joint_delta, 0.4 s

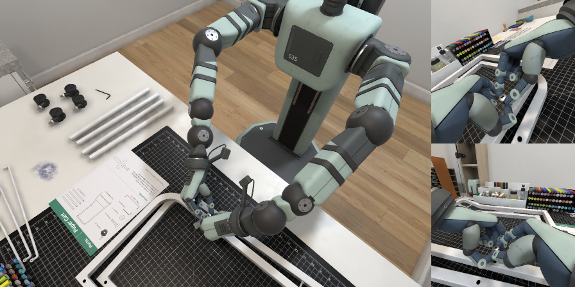R joints 93 4 66 55 13 3 -11, 691 114 78, 8 76 -65, 100 -4 7, 3, tips 13 28 105, 14 49 106, 6 37 56, -9 35 50. L joints 101 17 32 45 -10 -39 -20, 692 119 51, -17 -46 -87, -93 36 -1, 5, tips 15 -26 90, 15 -50 92, 6 -37 56, -9 -35 50. Torso joints 587. Camera 857 284 724, -43 -39 -81, -70 72 3

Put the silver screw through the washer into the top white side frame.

R496494499496498503500497t502505498i501495498m500500500r500500500 L495504499497496499497497t500498499i500503499m500500500r500500500
